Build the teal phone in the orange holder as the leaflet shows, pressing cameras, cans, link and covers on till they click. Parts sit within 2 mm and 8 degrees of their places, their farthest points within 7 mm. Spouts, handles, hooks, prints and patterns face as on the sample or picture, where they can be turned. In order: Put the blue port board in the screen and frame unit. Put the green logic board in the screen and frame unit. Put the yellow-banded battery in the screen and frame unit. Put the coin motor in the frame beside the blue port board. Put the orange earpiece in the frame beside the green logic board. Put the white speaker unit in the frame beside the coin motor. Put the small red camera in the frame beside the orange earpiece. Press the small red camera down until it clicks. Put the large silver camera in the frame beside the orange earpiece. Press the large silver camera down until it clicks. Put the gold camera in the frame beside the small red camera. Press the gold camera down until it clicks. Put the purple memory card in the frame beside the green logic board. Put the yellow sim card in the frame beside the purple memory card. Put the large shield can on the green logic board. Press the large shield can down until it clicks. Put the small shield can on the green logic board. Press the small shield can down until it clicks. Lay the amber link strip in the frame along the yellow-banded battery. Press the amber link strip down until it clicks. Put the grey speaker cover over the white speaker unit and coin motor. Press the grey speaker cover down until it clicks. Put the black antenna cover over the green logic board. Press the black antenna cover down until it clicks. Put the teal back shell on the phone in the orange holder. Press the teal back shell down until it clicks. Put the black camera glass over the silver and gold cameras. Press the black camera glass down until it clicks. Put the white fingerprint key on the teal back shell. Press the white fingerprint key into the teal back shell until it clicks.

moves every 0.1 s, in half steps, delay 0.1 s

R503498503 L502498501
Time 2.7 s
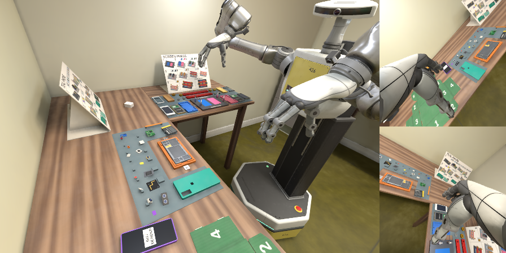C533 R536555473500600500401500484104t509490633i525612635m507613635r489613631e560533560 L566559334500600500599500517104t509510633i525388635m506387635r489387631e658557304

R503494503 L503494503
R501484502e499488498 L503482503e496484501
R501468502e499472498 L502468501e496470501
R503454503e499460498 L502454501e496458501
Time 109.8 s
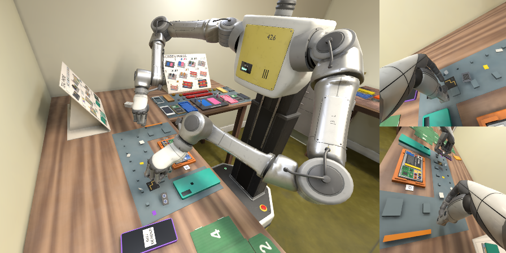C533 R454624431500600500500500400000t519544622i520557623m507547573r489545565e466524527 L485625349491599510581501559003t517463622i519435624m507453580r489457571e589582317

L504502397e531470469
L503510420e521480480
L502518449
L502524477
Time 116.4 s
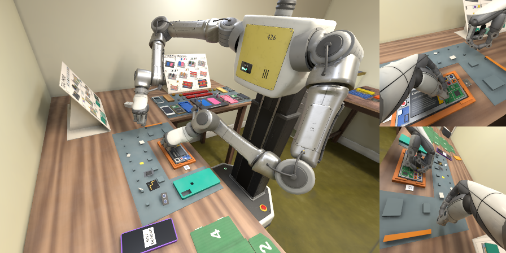C533 R454624431500600500500500400000t519544622i520557623m507547573r489545565e466524527 L490632404480588544590498544000t518457622i519439624m507453573r489456566e592602340

hold
hold
L502498499500500500500
hold
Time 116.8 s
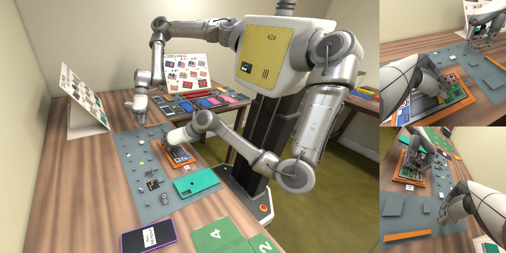C533 R454624431500600500500500400000t519544622i520557623m507547573r489545565e466524527 L490632404480588544590498544000t518457622i519439624m507453573r489456566e592602340

hold
hold
Lr500500499
Lt500498499i500503498m500500501r500499500
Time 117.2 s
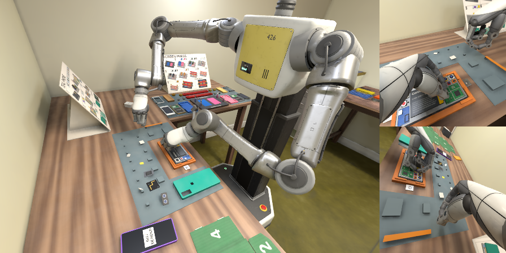C533 R454624431500600500500500400000t519544622i520557623m507547573r489545565e466524527 L490632404480588544590498544000t518457622i519439624m507453573r489456566e592602340

Lt500501500i500500499m500500502r500501503
Lt499504500i500498499r500501506
Lt499505501m500500502
Li499498500m500500502
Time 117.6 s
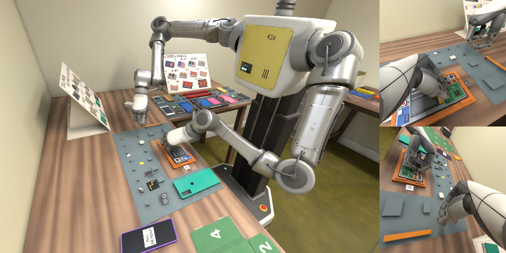C533 R454624431500600500500500400000t519544622i520557623m507547573r489545565e466524527 L490632404480588544590498544000t518458622i519439624m507453574r489456568e592602340

Lt500502500m500500502
L504496499i500499500m500500502
L504492499m500500502
Rt500501499 L504486499m500500502
